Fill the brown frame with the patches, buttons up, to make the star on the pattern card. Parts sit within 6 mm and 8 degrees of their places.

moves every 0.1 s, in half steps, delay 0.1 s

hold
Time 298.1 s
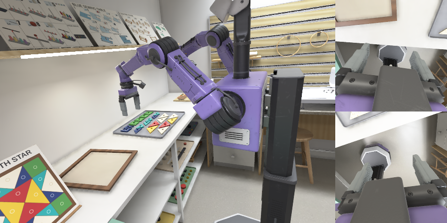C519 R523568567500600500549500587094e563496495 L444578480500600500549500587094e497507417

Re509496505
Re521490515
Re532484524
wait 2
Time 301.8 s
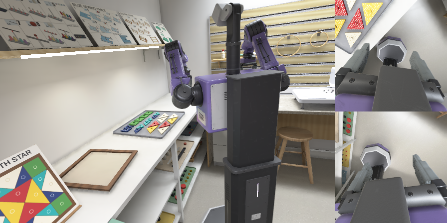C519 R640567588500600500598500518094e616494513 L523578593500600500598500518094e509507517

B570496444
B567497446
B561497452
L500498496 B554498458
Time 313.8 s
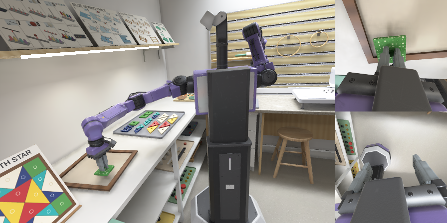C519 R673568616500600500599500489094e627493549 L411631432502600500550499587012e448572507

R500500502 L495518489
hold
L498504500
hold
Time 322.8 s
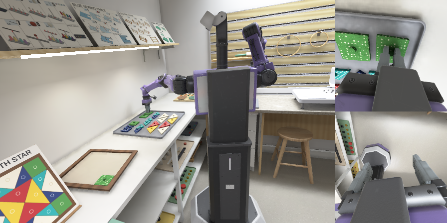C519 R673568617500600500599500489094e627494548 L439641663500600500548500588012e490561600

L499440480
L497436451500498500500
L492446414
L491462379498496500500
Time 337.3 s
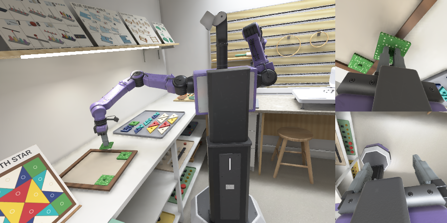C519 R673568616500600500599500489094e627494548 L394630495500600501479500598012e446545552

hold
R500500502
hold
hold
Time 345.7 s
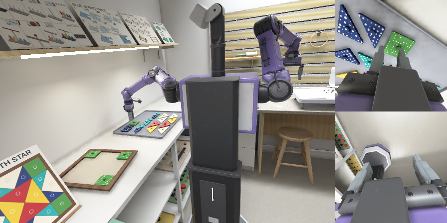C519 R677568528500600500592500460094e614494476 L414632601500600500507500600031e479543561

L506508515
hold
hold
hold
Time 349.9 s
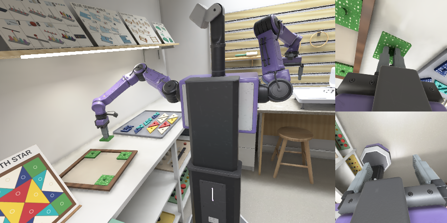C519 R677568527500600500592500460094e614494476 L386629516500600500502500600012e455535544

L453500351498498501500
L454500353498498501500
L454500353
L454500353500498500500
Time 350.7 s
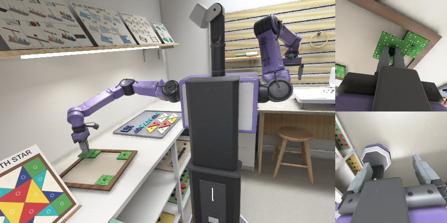C519 R677568527500600500592500460094e614493476 L371629472501600500500500600012e435553522

L453504356499498503500e470584358
L456506364e481562347
L462508379e491544350
L475518413
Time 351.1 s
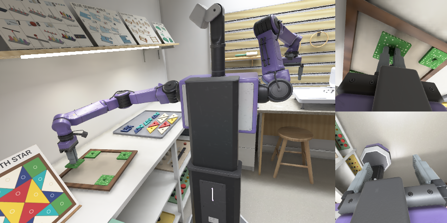C519 R677568528500600500592500460094e614494476 L364630451501600500499500600012e429567503

L485526446
L492524475
L495518491
hold
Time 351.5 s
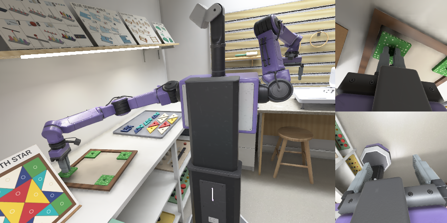C519 R677568527500600500592500460094e614494476 L361633440501600500499500600012e430571488

L499504498500498500500
hold
hold
hold
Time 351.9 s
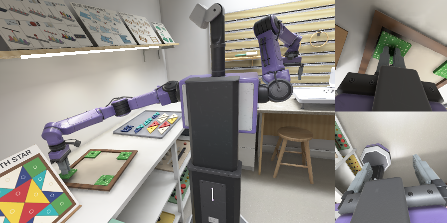C519 R677568527500600500592500460094e614494476 L361635440500600500498500600012e430572487

hold
L500508500
L500518500
L500526500500502500500
L497528499
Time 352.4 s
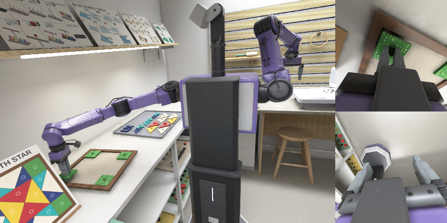C519 R677568527500600500592500460094e614494476 L361636440500600500498500600012e430572486

L496524498
L495518496
L495512496
hold
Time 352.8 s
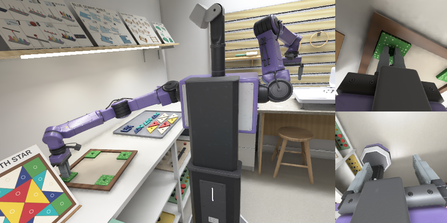C519 R677568527500600500592500460094e614494476 L360640439500600500499500600012e430573484

hold
hold
hold
L500500500500500500519
hold
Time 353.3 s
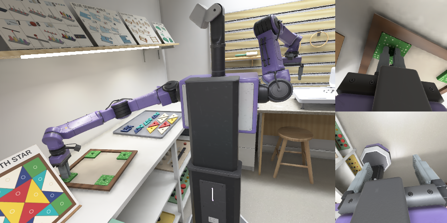C519 R677568527500600500592500460094e614494476 L360640439500600500499500600012e431574483

hold
hold
L500496500
L500484500
L502468503
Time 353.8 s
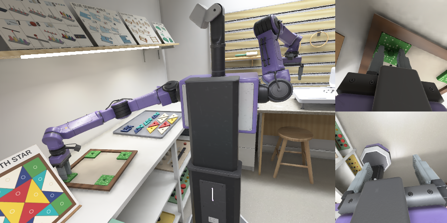C519 R677568527500600500592500460094e614494476 L360640439500600500499500600031e431574482

L512454521
L525448543
L546456580500502500500
L565468608500504500500
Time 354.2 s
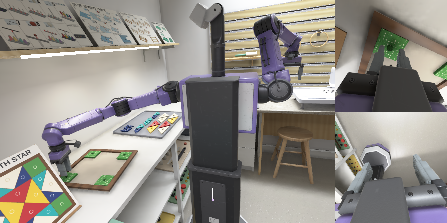C519 R677568527500600500592500460094e614494476 L361635441500600500499500600031e429571489

L579482628
L587490637501504497500
L589496638501504497500e551390639
L590500640500506496500
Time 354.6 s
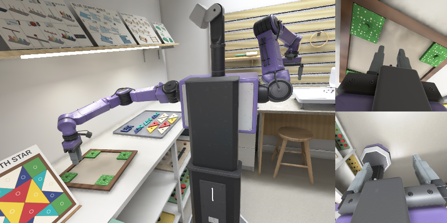C519 R677568528500600500592500460094e614494476 L370631458498600500500500600031e432561514

L590500640
L590498640500506496500
L589500641499506498500
L589500641499506498500
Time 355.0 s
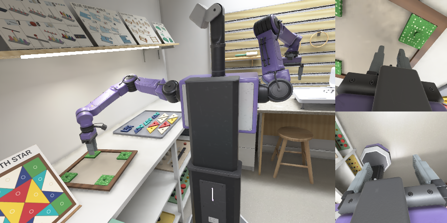C519 R677568527500600500592500460094e614494476 L383631479499600500503500600031e441545532

L586500640
L586500640499504498500
L586500640501504497500e603452563
L586500640501506497500e605460557
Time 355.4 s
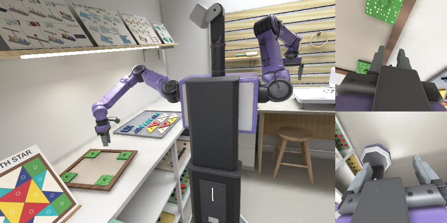C519 R677568527500600500592500460094e614494476 L396631500499600500505500600031e455534544

L588500639e608466551
L588500639499506498500e609470545
L585500638e609474536
L585500638500506500500e608478530
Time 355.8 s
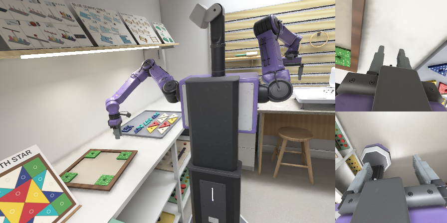C519 R677568528500600500592500460094e614494476 L407631518500600500507500600031e471529552

L585500638e605482522
L585500638502504499500e603486519
L587500637502504499500e598492513
L587500637502506499500e594496510
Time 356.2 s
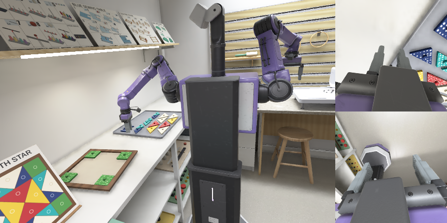C519 R677568527500600500592500460094e614494476 L420631539499600500510500600031e488526556

L585500638e589500506
L585500638500506500500e581506504
L585500638e575510502
L586500640501504497500e567514503
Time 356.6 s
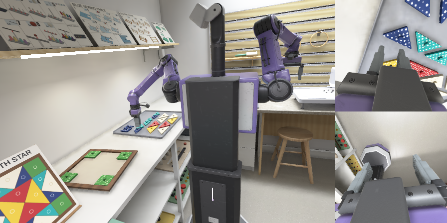C519 R677568527500600500592500460094e614494476 L433631560499600500512500599031e502526558

L585500638501504497500e558518504
L585500638501506497500e550522503
L585500638e544526504
L585500638500506500500e536530507
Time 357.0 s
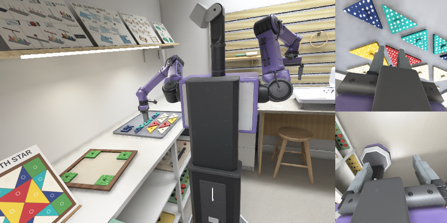C519 R677568527500600500592500460094e614493476 L445631580500600500514500599031e511528558

L586500640e528534509
L586500640502504499500e519536510
L585500638502504499500e510542513
L584500636502504499500e502548515
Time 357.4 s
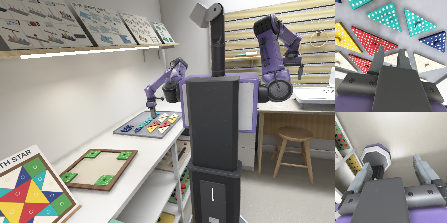C519 R677568527500600500592500460094e614493476 L460631604500600499517501599031e516533560

L577504624502504499500
L567506611502504499500
L553510587
L537512564
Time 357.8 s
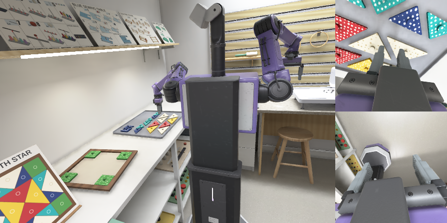C519 R677568528500600500592500460094e614493476 L472631623500600499519501598031e516541562

L522512538503502501500
hold
L505504509
L502502503
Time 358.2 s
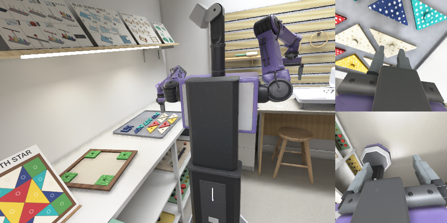C519 R677568528500600500592500460094e614493476 L477633632500600500520500598031e514545564

hold
hold
hold
L499516498
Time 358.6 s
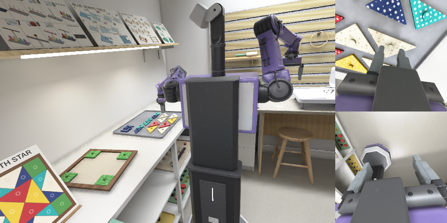C519 R677568527500600500592500460094e614494476 L477633632500600500520500598031e514546564

L499532498
L499542498
L500540500
L500530500
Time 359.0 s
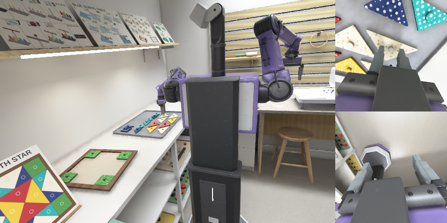C519 R677568527500600500592500460094e614494476 L477637632500600500520500598031e513548564

L500520500
hold
hold
hold
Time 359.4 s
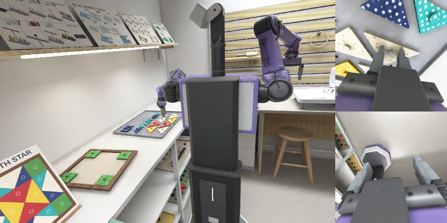C519 R677568527500600500592500460094e614494476 L477641632500600500520500598031e512550564

L500502500500500500468
hold
hold
hold
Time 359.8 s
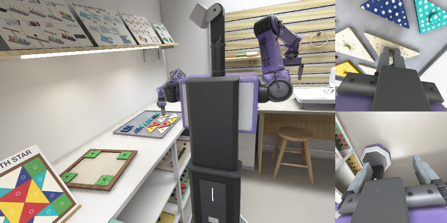C519 R677568527500600500592500460094e614494476 L477641632500600500520500598013e512550565

L500498500
L500486500
L499468498e508484498
L493448488e512464493
L483434471e520448486
L461438441500498500500e519434482
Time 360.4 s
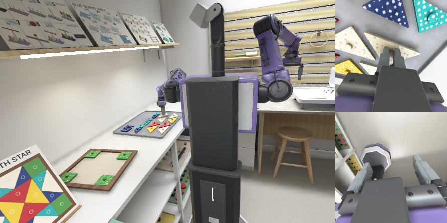C519 R677568528500600500592500460094e614494476 L477638632500600500520500598012e513548564

L441454410e517434481
L423472387497496499500e511438480
L416486375497496499500e502446483
L413494370e494454485
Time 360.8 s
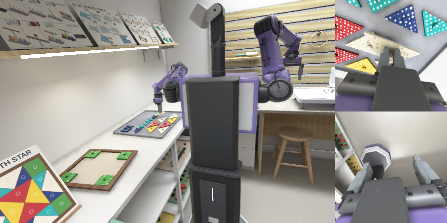C519 R677568527500600500592500460094e614494476 L471630623500600501520499598012e516538561

L412498368498496501500
L411500367498496501500
L412500368e467466491
L412500368498496501500e462472494
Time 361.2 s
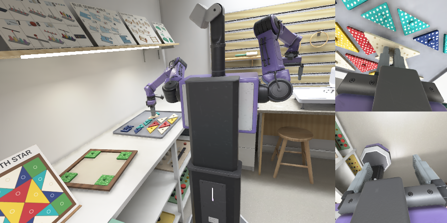C519 R677568528500600500592500460094e614494476 L456629602500600501518499598012e514531559

L412500368498496501500e456478496
L414500367498496501500e451480496
L414502367500496500500e442484496
L414500367500496500500e435488496
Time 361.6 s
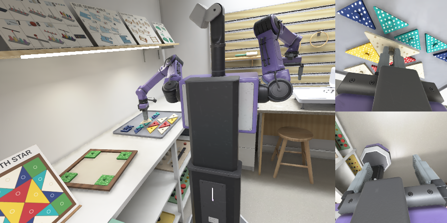C519 R677568527500600500592500460094e614494476 L443629582500600500516500599012e508527558

L413500370500496500500e428490496
L412500368498496501500e423494494
L413500370498496501500e416498491
L412500368498496501500e412502488
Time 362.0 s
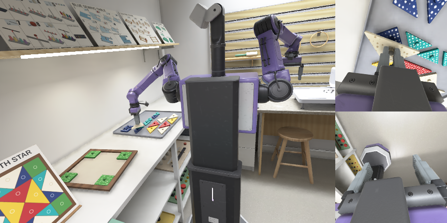C519 R677568527500600500592500460094e614494476 L430629563500600501514499599012e498525557

L415500369498496501500e408506484
L415500369500496500500e406510481
L415500369500496500500e401516477
L413500370500496500500e401520472
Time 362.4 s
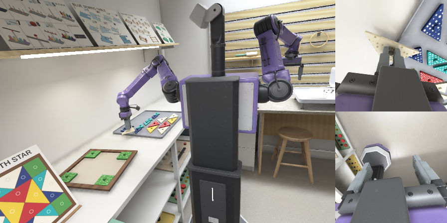C519 R677568527500600500592500460094e614494476 L417629543500600500512500599012e484526555

L412500368498496501500e399524466
L412500368498496501500e401528461
L414500367498496501500e399534454
L412500368499496503500e400538447
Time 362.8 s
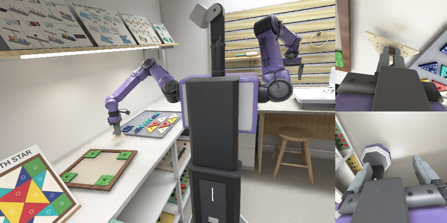C519 R677568527500600500592500460094e614494476 L403629524501600500510500600012e468529550

L413500370499496503500e404542442
L413500370499496503500e406550437
L415500369498496501500
L413500370500496500500
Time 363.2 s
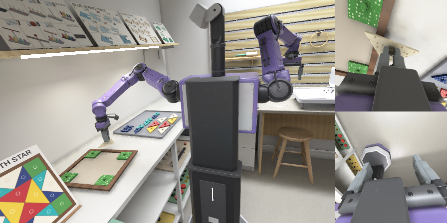C519 R677568527500600500592500460094e614494476 L390629504500600500508500600012e453535542

L413500370500496500500
L412500368501496502500
L413502370499496503500
L422508381499496503500
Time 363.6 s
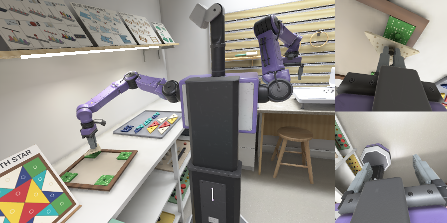C519 R677568527500600500592500460094e614494476 L377629485501600500505500600012e440545530

L432516399
L452526429
L469530455
L485526479
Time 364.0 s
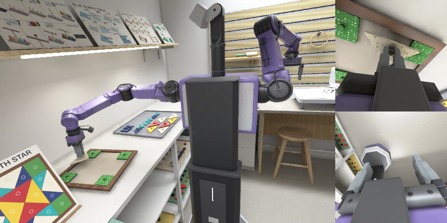C519 R677568527500600500592500460094e614494476 L366631468501600500504500600012e432560516

L493518492
hold
hold
hold
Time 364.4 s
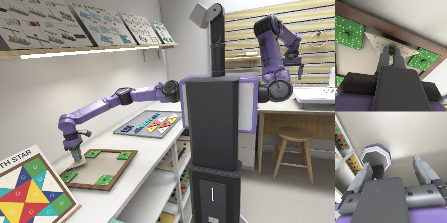C519 R677568527500600500592500460094e614494476 L364634465500600500504500600012e431563513

hold
hold
L497508499
L497514499
L497522499
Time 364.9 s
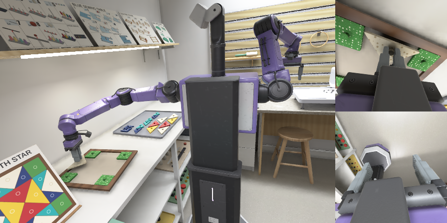C519 R677568527500600500592500460094e614494476 L364635465500600500504500600012e431563513

L497524499
L496522500
L494518501
L496512500
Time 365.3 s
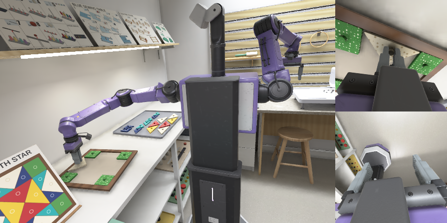C519 R677568527500600500592500460094e614494476 L363638465500600500504500600012e431565512

hold
hold
hold
hold
L500504500500500500519
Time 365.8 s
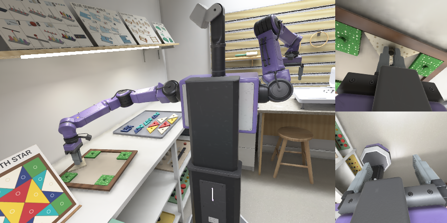C519 R677568527500600500592500460094e614494476 L363639465500600500504500600012e431566511

hold
hold
hold
L500490500
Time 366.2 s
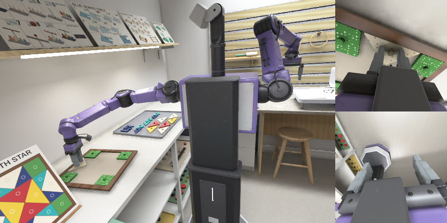C519 R677568527500600500592500460094e614494476 L363640465500600500503500600031e431566511

L500476500
L508460509
L523452528
L546454555
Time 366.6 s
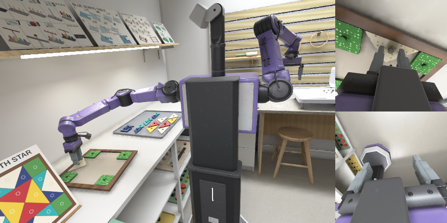C519 R677568527500600500592500460094e614494476 L363636466500600500503500600031e431565512

L569464583
L589478601e555396602
L601490615
L607496621
